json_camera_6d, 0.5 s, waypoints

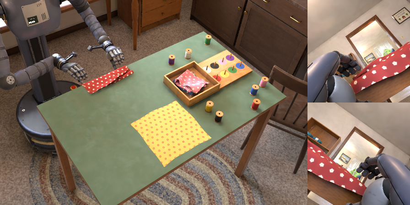R -376 -123 1838, 61 79 -3, 38 -32 -87, 66, tips 15 6 124, 21 87 125, 4 87 125, -12 88 121, -27 86 110. L -210 -207 1924, 37 91 -15, -24 26 94, 66, tips 15 -6 125, 21 -87 126, 4 -87 125, -12 -88 122, -27 -86 110. Base. Camera 1310, 4 -66 -75
{"right": {"position": [-0.376, -0.123, 1.838], "rotation": [0.697, -0.518, 0.496, 0.378, -0.323, -0.868], "gripper": 0.066, "thumb": [0.015, 0.006, 0.124], "index": [0.021, 0.087, 0.125], "middle": [0.004, 0.087, 0.125], "ring": [-0.012, 0.088, 0.121], "little": [-0.027, 0.086, 0.110]}, "left": {"position": [-0.210, -0.207, 1.924], "rotation": [-0.896, 0.314, -0.315, -0.240, 0.255, 0.937], "gripper": 0.066, "thumb": [0.015, -0.006, 0.125], "index": [0.021, -0.087, 0.126], "middle": [0.004, -0.087, 0.125], "ring": [-0.012, -0.088, 0.122], "little": [-0.027, -0.086, 0.110]}, "base": [0.000, 0.000, 0.000]}

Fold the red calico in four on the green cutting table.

{"right": {"position": [-0.373, -0.116, 1.841], "rotation": [0.719, -0.503, 0.481, 0.285, -0.418, -0.863], "gripper": 0.066, "thumb": [0.015, 0.006, 0.124], "index": [0.021, 0.088, 0.125], "middle": [0.004, 0.087, 0.125], "ring": [-0.012, 0.087, 0.122], "little": [-0.027, 0.090, 0.109]}, "left": {"position": [-0.209, -0.201, 1.926], "rotation": [-0.881, 0.329, -0.340, -0.209, 0.376, 0.903], "gripper": 0.066, "thumb": [0.015, -0.006, 0.125], "index": [0.021, -0.087, 0.125], "middle": [0.004, -0.087, 0.125], "ring": [-0.012, -0.088, 0.122], "little": [-0.028, -0.090, 0.109]}, "base": [0.000, 0.000, 0.000]}
